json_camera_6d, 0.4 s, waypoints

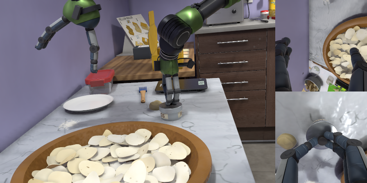R 105 28 966, 6 97 24, 19 22 -96, 11, tips 0 -14 143, 12 15 145, -12 14 146. L -178 -92 752, -38 86 34, 91 41 -4, 126, tips 0 75 145, 12 -74 147, -12 -74 147. Base. Camera 364, -10 -96 -28
{"right": {"position": [0.105, 0.028, 0.966], "rotation": [0.979, -0.107, 0.172, 0.192, 0.220, -0.956], "gripper": 0.011, "thumb": [0.000, -0.014, 0.143], "index": [0.012, 0.015, 0.145], "middle": [-0.012, 0.014, 0.146]}, "left": {"position": [-0.178, -0.092, 0.752], "rotation": [0.177, -0.292, 0.940, 0.909, 0.414, -0.043], "gripper": 0.126, "thumb": [0.000, 0.075, 0.145], "index": [0.012, -0.074, 0.147], "middle": [-0.012, -0.074, 0.147]}, "base": [0.000, 0.000, 0.000]}

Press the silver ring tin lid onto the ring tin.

{"right": {"position": [0.105, 0.017, 0.963], "rotation": [0.979, -0.105, 0.173, 0.192, 0.215, -0.958], "gripper": 0.020, "thumb": [0.000, -0.019, 0.143], "index": [0.012, 0.019, 0.145], "middle": [-0.012, 0.019, 0.146]}, "left": {"position": [-0.179, -0.091, 0.752], "rotation": [0.177, -0.291, 0.940, 0.909, 0.413, -0.044], "gripper": 0.126, "thumb": [0.000, 0.075, 0.145], "index": [0.012, -0.074, 0.147], "middle": [-0.012, -0.074, 0.147]}, "base": [0.000, 0.000, 0.000]}
